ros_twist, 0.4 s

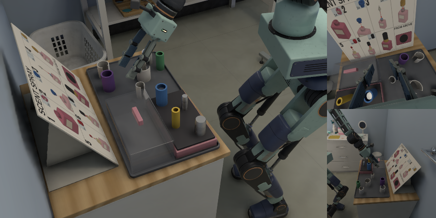R 568 113 157, 60 18 -78, 29 -96 0, 54. Camera 560 975 803, -7 -72 -69, -99 13 -3

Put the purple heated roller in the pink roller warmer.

twist: {linear: {x: 0.136, y: -0.173, z: -0.054}, angular: {x: 0.01, y: 0.02, z: -0.02}}
gripper: {position: 0.054}
